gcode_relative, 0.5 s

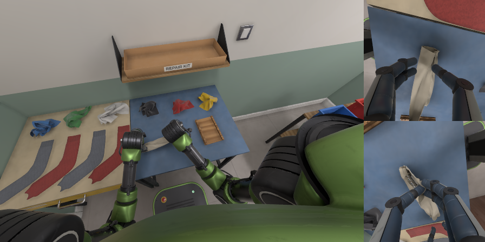R 417 -58 898, 0 0 -100, -97 26 0, 0, tips 0 -8 145, 12 3 147, -12 4 147. L 430 140 868, 0 0 -100, 99 11 0, 29, tips 0 23 145, 12 -22 147, -12 -23 146. Base. Camera 99 -16 1604, 51 -12 -85, -23 -97 0

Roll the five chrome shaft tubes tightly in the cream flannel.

T2 G91 G1 X13.6 Y6.0 Z-14.3 A0.0 B0.0 C0.0 S28.5
